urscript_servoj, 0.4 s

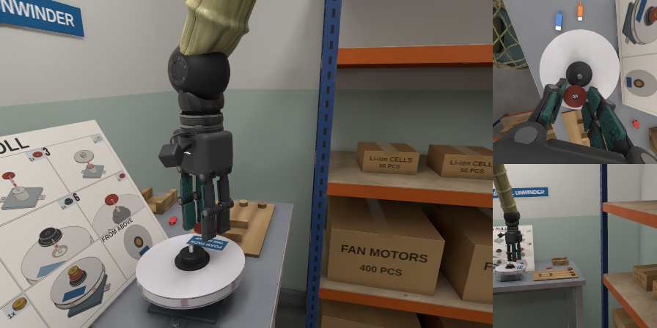R joints 148 -13 13 117 10 -29 98, 625 -44 125, 0 1 -100, 100 1 0, 37. Torso joints 600. Base. Camera 275 220 347, 67 -69 -28, -72 -70 0
servoj([2.5873, -0.2263, 0.2188, 2.0485, 0.1669, -0.5105, 1.7182])
rq_move(170)
set_torso([0.600])
set_base([0.000, 0.000, 0.0000])

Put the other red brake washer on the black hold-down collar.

servoj([2.5861, -0.2373, 0.2231, 2.0422, 0.1710, -0.5142, 1.7253])
rq_move(188)
set_base([0.000, 0.000, -0.0003])
